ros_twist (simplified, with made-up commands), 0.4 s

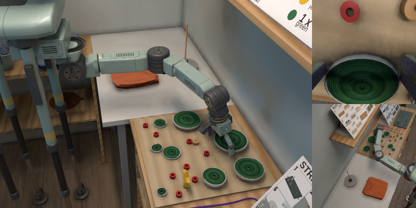R 804 -318 824, 21 7 -97, -33 94 0, 117. Base. Camera 450 -1233 1728, 8 80 -60, 99 -10 0

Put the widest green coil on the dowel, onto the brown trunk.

twist: {linear: {x: -0.002, y: 0.005, z: 0.074}, angular: {x: 0.00, y: 0.00, z: 0.00}}
gripper: {position: 0.104}
cmd_vel: {linear: {x: 0.000, y: 0.000}, angular: {z: 0.000}}
